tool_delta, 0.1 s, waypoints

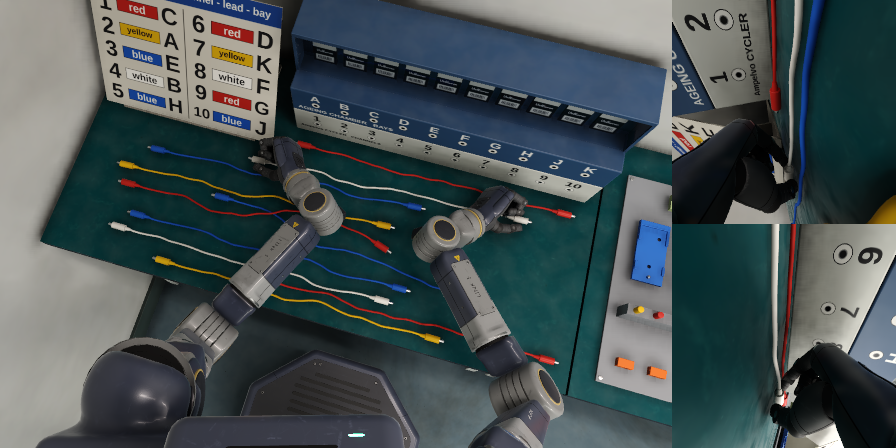R 354 1137 342, 81 56 -18, 24 -4 97, 8, tips 14 30 124, 15 63 125, 6 44 74, -10 40 66, -21 39 60. L -168 1137 472, -80 56 22, -24 4 -97, 7, tips 14 -31 124, 15 -62 125, 6 -44 74, -10 -40 66, -22 -39 60. Base. Camera 1148, -1 96 28, 100 1 0

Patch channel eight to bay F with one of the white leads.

R501499502500501500494t501505500i500496500m500500500r500500500l500500500 L501501501500500500493t502495500i500505500m500500500r500500500l501500499 B501500500
